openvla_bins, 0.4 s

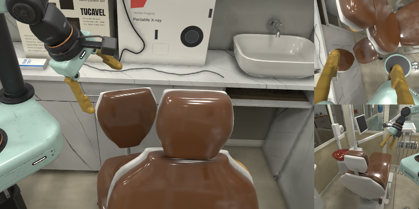R -117 -40 614, 34 52 78, -44 82 -36, 100. Camera 1678, 5 -78 -63

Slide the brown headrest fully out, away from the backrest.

143 148 166 121 145 83 255
